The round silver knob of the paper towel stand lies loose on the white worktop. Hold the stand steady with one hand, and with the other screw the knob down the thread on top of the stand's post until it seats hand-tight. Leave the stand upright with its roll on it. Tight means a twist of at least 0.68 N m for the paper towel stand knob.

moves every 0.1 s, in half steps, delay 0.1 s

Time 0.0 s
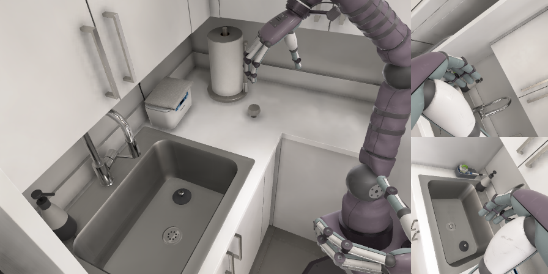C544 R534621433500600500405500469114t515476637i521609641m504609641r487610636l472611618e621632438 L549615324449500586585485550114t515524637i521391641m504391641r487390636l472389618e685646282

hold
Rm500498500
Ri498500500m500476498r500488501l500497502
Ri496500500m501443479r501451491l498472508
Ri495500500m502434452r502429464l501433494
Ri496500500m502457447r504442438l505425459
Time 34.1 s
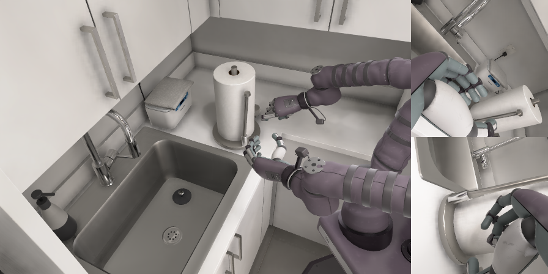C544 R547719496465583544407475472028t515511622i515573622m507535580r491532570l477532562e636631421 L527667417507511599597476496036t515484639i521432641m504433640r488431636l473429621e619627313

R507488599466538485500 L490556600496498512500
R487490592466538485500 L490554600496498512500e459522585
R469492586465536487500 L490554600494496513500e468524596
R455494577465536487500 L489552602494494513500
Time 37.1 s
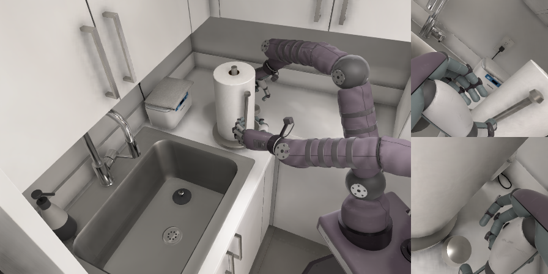C544 R532718531499600500405500532052t517498635i516589636m505541608r491532591l477527574e590635445 L520691463491523597600500509036t515484639i521432641m504433640r488431636l473429621e612640358

Rt500489498i504510501m500535509r499553519l496576519
Rt499495498i502503500m500521500l500544497
Rt499498499m500509499r500512499l502515495
Rm500507500l502504498
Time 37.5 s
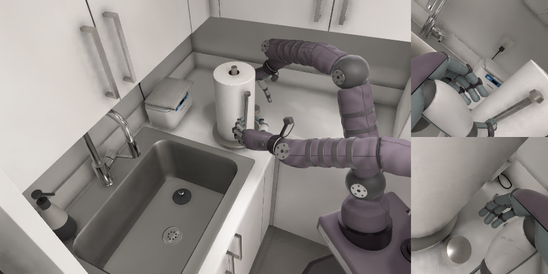C544 R532718531499600500405500532114t516477638i521609640m504602640r488600637l471604621e590635445 L520691463491523597600500509036t515484639i521432641m504433640r488431636l473429621e612640358

Rl501505498
Rt500502501i500498500m500498500r500501499l500502499
R501506496t500519502i500487500m500488500r500488499l500488500 L502500504
R499516494t500518502i500487500m500488500l500485502 L500504516
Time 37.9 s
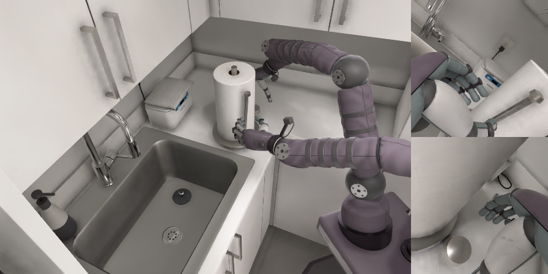C544 R532718531499600500405500532114t515476637i521609640m504609640r488610636l472610619e590635445 L520691463491523597600500509036t515484639i521432641m504433640r488431636l473429621e612640358

R498530493t500514500i500487500m500488500r500488500l500488500 L499506533
R496544492501498498500i500487500m500488500r500487500 L496510546
R498552493t500505500i500494500m500489500r500489500l500496500 L496510556
R499556494i500495500m500495500r500495500l500495500 L496510559e492536545
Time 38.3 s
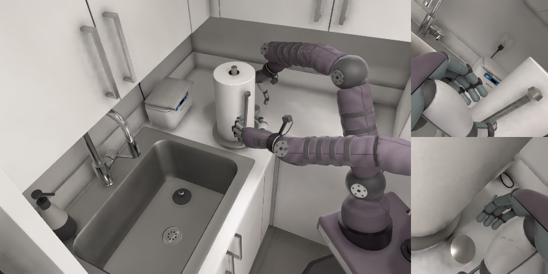C544 R532722530500600500405500532082t515495639i521591640m504593640r488593636l472593621e589636446 L520692468492523597600500509036t515484639i521432641m504433640r488431636l473429621e612642361

R501554496t500502500m500500501r500498500l500496500 L496506559e492536545
R501550498t500506501i500494500m500499500r500496500l500495500 L497504552t500499500i500501500r500501500l500501500e494534542
R501542498t500503500m500495500l500497500 L497500544t500497500i500502500r500504500l500504500e495530535
R501532498t500510500i500495500m500496499 L499500533t501487498i500507498m500503499e495524525
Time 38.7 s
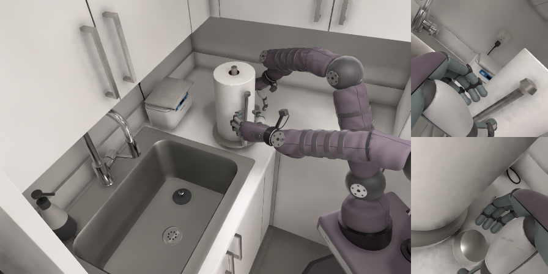C544 R531731530500600500405500531072t515499640i521585640m504588641r488586636l472588621e587637448 L519693477492523597600500509036t515483639i521433641m504433640r488432636l473429621e610647367

R501520498t500499500i500499500m500497500 L499498523t500495500i500503499m500501500e495516516
Rt500507500i500495500m500497500 L501498511t501486497i499508498m500505499e495510509
Rt500496500i500501500m500499500 Lt499500501i500500501m500500501e498506506
Rt500498499i500499500m500499500r500499500l500499500 Lt499504501i500498501r500501500l500501500
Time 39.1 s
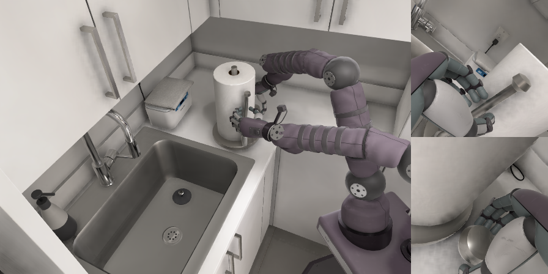C544 R531736530500600500405500531062t515505640i521581640m504582640r488584636l472586621e585639449 L519693481491523597600500509022t516474638i521438639m504435640r488435636l473433621e610650370

Rt500508500i500490500m500488500r500488500l500488500 Li501501502m500503501r500505500l500505500
Rt500510500m500488500
Ri500495500m500494500r500490500l500490500 Li500505500m500505500r500505500l500505500
Rt500496500m500501500r500495500l500495500 Li500506500m500505500r500505500l500505500
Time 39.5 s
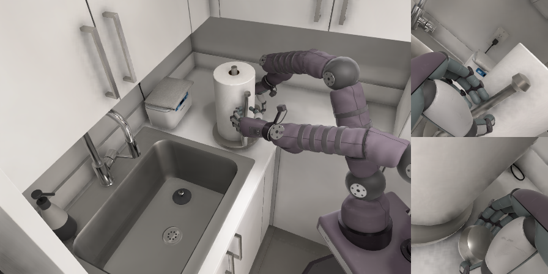C544 R531736530500600500405500531050t515509640i521574641m504573641r488574636l472576621e585639449 L519693482491523597600500509023t515477639i521440641m504438641r488439636l473437621e610650370

Rt500508500i500494499m500498499 Li500506500m500505500r500505500l500505500
Rt501520497i500487497m500494498 Li500505500m500505500r500505500l500505500
Rt502529495i499485496m500492497 Lm500505500r500500499l500505500
Rt502526496i499485496 Li500501499m500502499r500499500l500505500
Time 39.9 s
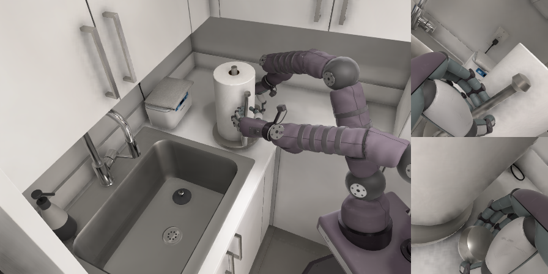C544 R531736530500600500405500531048t515510640i521573641m504573640r488569636l472572621e585639449 L518693482491523597600500509018t515478639i521446641m504444641r487444636l473443621e610650370

Rt502528494i499480495m500487497r500495500l500495500 Lt501492499i499505498m500502499r500501499l500504500
Lt501482496i499510496m500504497
Rt501528494 Lt502473492i498516493m500507496r500503499
Rt501528495 Lt502477492i498515493m500507496r501503499
